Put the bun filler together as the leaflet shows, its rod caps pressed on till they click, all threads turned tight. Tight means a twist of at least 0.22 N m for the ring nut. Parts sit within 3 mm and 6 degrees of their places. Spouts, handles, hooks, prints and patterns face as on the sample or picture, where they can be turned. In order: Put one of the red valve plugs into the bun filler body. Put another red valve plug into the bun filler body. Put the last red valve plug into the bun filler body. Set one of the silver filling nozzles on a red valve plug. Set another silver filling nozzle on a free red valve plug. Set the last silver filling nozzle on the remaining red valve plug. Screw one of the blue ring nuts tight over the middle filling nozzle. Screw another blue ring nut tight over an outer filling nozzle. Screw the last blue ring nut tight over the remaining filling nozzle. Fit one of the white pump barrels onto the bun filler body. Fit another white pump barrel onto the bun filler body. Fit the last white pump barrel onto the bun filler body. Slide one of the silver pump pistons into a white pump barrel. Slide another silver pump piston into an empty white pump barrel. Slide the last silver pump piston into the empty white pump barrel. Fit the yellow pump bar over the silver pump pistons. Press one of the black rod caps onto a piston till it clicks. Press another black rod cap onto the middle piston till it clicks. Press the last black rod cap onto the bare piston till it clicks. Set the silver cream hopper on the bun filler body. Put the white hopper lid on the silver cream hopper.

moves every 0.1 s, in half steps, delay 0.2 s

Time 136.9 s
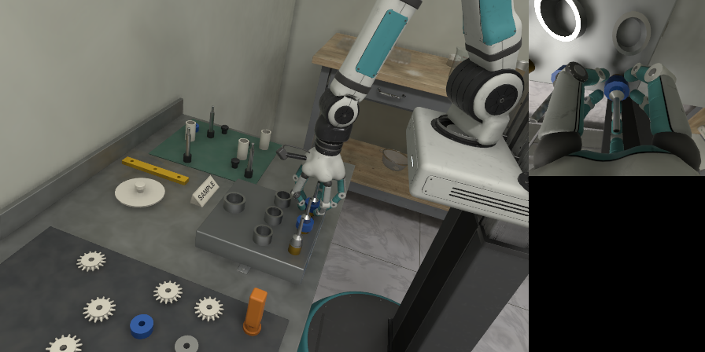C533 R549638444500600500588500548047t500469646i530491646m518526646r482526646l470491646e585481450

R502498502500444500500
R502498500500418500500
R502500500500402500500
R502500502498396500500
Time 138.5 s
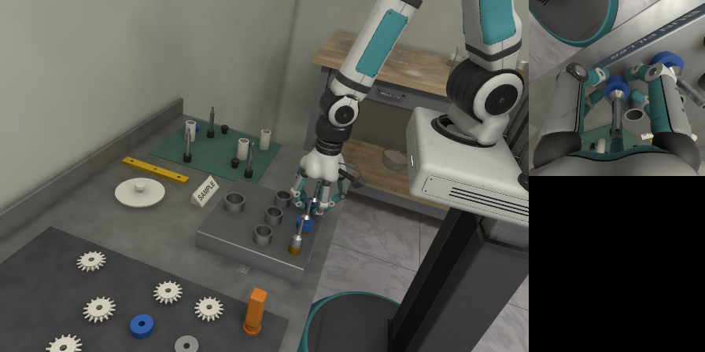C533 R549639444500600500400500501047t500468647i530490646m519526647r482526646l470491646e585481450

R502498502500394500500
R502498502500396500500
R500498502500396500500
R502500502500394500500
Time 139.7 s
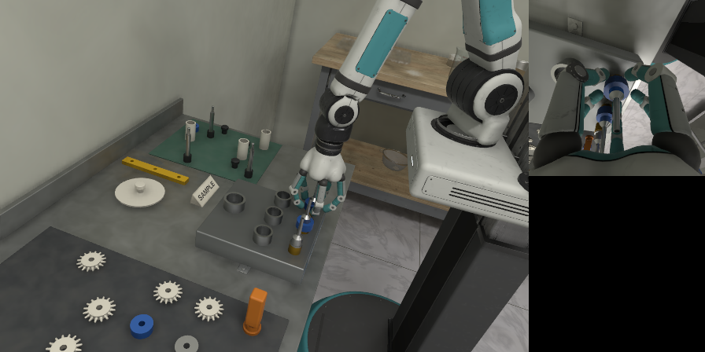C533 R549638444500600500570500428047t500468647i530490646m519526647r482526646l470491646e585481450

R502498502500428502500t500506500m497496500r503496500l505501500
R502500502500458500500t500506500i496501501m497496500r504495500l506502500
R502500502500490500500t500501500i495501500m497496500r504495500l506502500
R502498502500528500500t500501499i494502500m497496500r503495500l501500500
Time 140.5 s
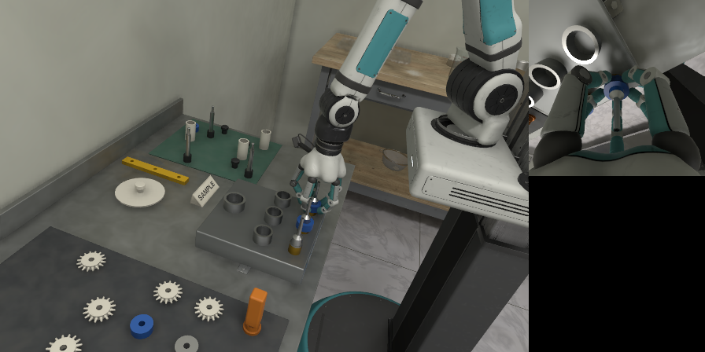C533 R549638444500600500586500448036t500474647i524492647m515521647r485521647l474492648e585481450

R502498502500606500500t500520490i476509485m484479485r516476484l528509484
R502498502500606502500t500521488i473510483m482477482r516475482l529510481
R502498502500606502500t500522488i472510482m482476482r517473481l530510481
R502498502500606500500
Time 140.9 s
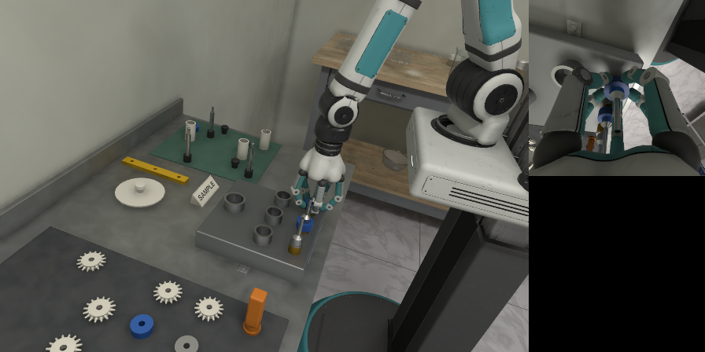C533 R549639444500600500525500403033t500476647i523492646m515519646r487521647l476493647e585481450

R502498502500606500500
R502498502500606500500
R502498502500606500500
R502498502500606500500
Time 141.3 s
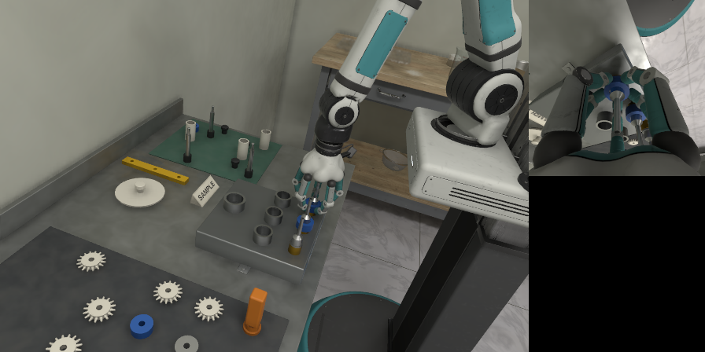C533 R549639444500600500449500414032t500476647i523492646m515519646r487521647l476493647e585481450

R502498502500604500500i473511483r516473481
R502498502500604500500
R502498502500606500500
R502498502500606500500
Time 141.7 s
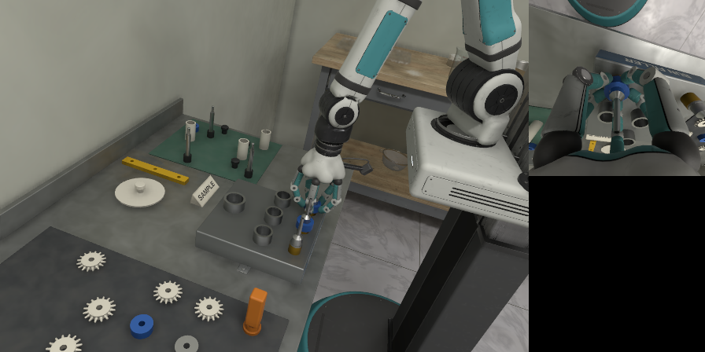C533 R549639444500600500406500466032t500476647i523492646m515519646r487520647l477493647e585481450

R502498502500606500500
R502498502500606500500
R502498502500606502500
R502498502500606502500i473512482r515472481
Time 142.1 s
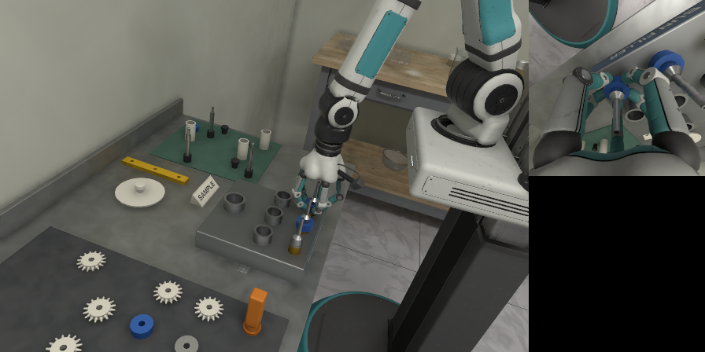C533 R549639444500600500414500551032t500476647i523492646m515519646r487520647l477493647e585481450

R502498502500606500500
R502498502500606500500
R502498502500606500500
R504498501500606500500
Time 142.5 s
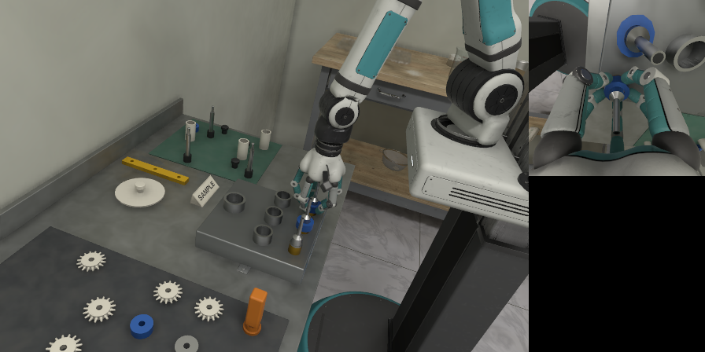C533 R549639444500600500466500594032t500476647i523492646m514520646r486520647l477492647e585481450

R504498501500606500500
R504498501500606502500
R504498501500604502500t500516492i479509488m486481488r512478487l523508487
R504498501500590500500t500506498i493503497m495493497r504492497l508503497
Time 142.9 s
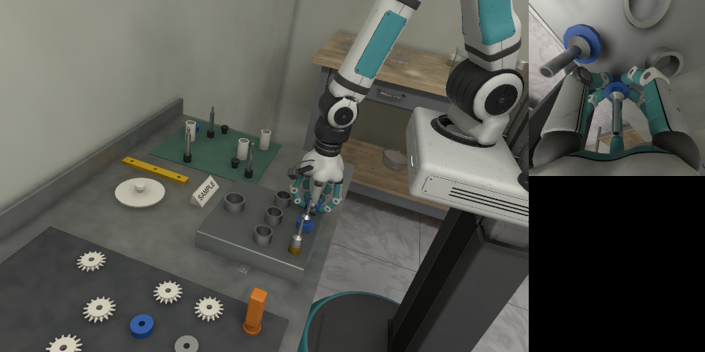C533 R549639444500600500551500586032t500476647i523492646m514520646r486520647l477492647e585481450

R502498502500572500500t500499500i501500500m500501500r500501500l500500501
R502498502500542500500l499500500
Rt500500499m500501499r500500499
Rt500500499i500500499r499500499l500500499
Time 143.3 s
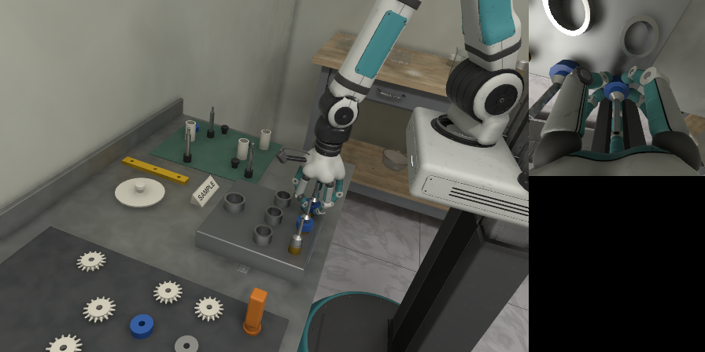C533 R549639444500600500587500550036t500474647i525491647m515521647r486522647l475492648e585481450

Rt500498499i502500499m501502499r498501499l498499499
Rt500494500i506499500m503505500r495504500l494498499
Ri506499500r496504500
Rt500497500i503499500m502503500r498502500l497499499
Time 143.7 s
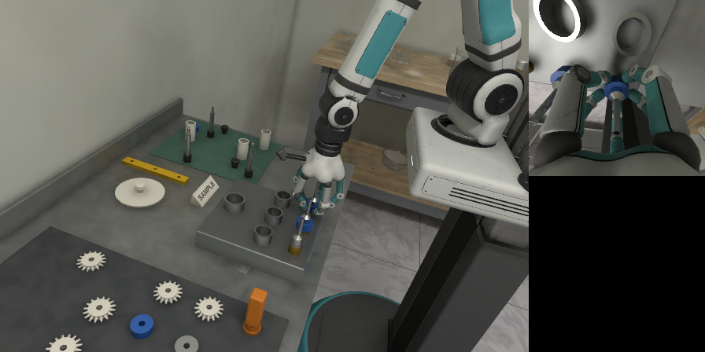C533 R549639444500600500588500548044t500470646i529491646m517524646r483524647l471491647e585481450

Rl499500500
R502498502500496500500i499500500
R502498502500472500500
R502498502500444500500l501500500
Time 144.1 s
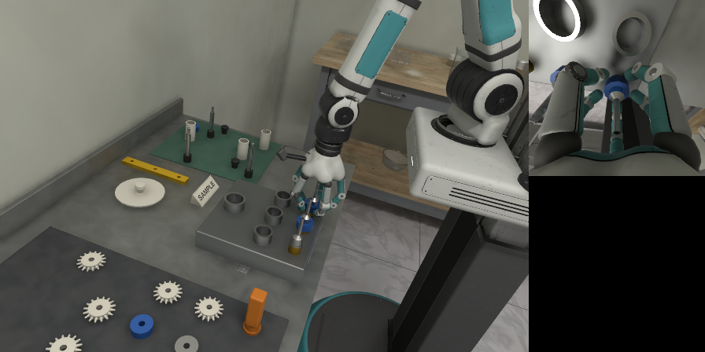C533 R549639444500600500587500549047t500468646i531490646m518526646r482526647l469490646e585481450

R502498502500418500500
R502500502498402500500
R502500502498394500500
R502498502500392500500
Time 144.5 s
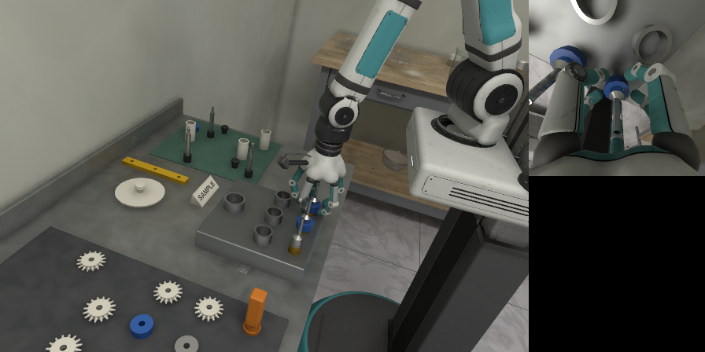C533 R549639444500600500548500588047t500468646i530490646m518526646r482526646l470490646e585481450

R502498500500394500500
R502498500500394500500
R502498502500394500500
R500498502500394500500
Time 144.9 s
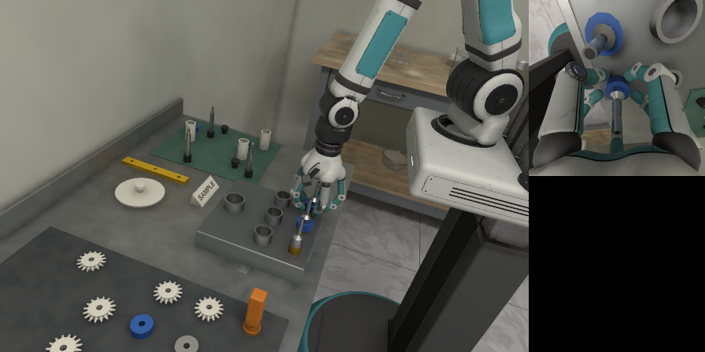C533 R549639444500600500471500596047t500468646i530490646m518526646r482526646l470490646e585481450

R500500502498394500500
R502500502498392500500
R502498502500392500500
R502498502500394500500
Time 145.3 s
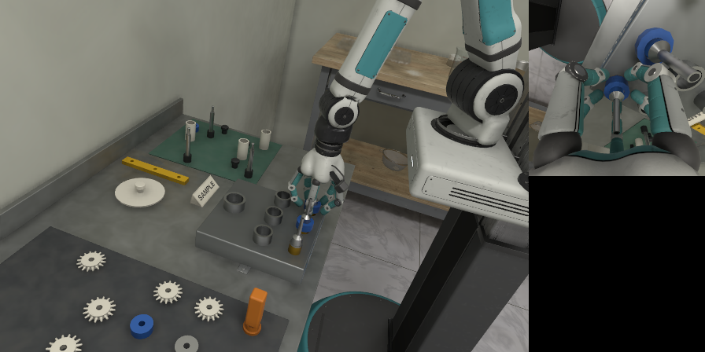C533 R549639444500600500411500546047t500468646i530490646m518526646r482526646l470490646e585481450

R502498502500394500500
R502498502500394500500
R502498502500394500500
R502498502500396500500t500501500i499500500m500499500r501499500l501500500
